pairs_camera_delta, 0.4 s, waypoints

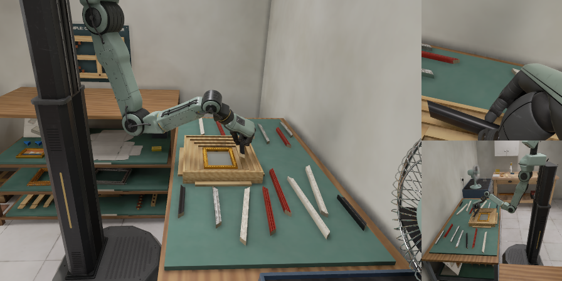R 133 7 1259, 2 67 75, 99 7 -8, 4, tips 20 40 149, 22 71 150, 8 54 76, -13 52 67. Base. Camera 614, 4 -92 -40

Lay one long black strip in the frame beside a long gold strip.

position x=-12 y=+25 z=+4 rotation rx=+0.4 ry=-5.8 rz=-1.8 grip=-3 thumb thumb_x=+3 thumb_y=+18 thumb_z=-5 index index_x=+3 index_y=-17 index_z=-7 middle middle_x=+0 middle_y=+0 middle_z=+0 ring ring_x=+0 ring_y=+0 ring_z=+0 | base forward=+0 left=+0 turn_left=+0.0
